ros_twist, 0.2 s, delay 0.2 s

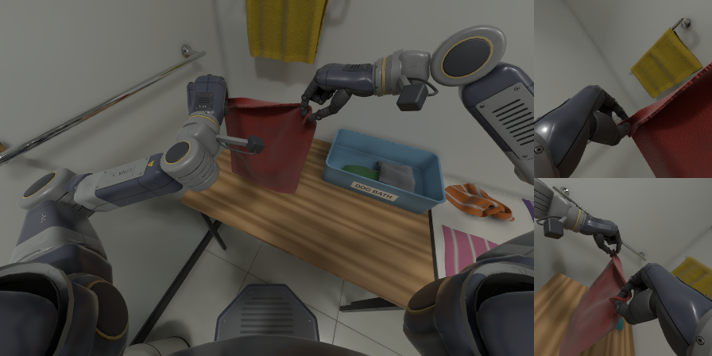R 472 -96 386, 21 36 -91, 45 78 42, 0, tips 17 39 122, 17 56 124, 7 45 63, -10 43 56, -22 42 51. L 535 105 386, 84 0 -54, -54 0 -84, 0, tips 14 -40 123, 17 -57 125, 7 -45 63, -10 -43 56, -22 -42 51. Base. Head 0 52. Camera 109 0 617, 61 0 -79, 0 -100 0

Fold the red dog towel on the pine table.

right_twist: {linear: {x: -0.113, y: 0.013, z: 0.036}, angular: {x: 0.00, y: 0.00, z: 0.00}}
right_gripper: {position: 0.001}
right_thumb: {thumb_x: 0.000, thumb_y: 0.000, thumb_z: 0.000}
right_index: {index_x: 0.000, index_y: 0.000, index_z: 0.000}
right_middle: {middle_x: 0.000, middle_y: 0.000, middle_z: 0.000}
right_ring: {ring_x: 0.000, ring_y: 0.000, ring_z: 0.000}
right_little: {little_x: 0.000, little_y: 0.000, little_z: 0.000}
left_twist: {linear: {x: -0.117, y: 0.016, z: 0.004}, angular: {x: 0.00, y: 0.00, z: 0.00}}
left_gripper: {position: 0.000}
left_thumb: {thumb_x: 0.000, thumb_y: 0.000, thumb_z: 0.000}
left_index: {index_x: 0.000, index_y: 0.000, index_z: 0.000}
left_middle: {middle_x: 0.000, middle_y: 0.000, middle_z: 0.000}
left_ring: {ring_x: 0.000, ring_y: 0.000, ring_z: 0.000}
left_little: {little_x: 0.000, little_y: 0.000, little_z: 0.000}
cmd_vel: {linear: {x: 0.000, y: 0.000}, angular: {z: 0.00}}
head: {pan: 0.00, tilt: 0.00}
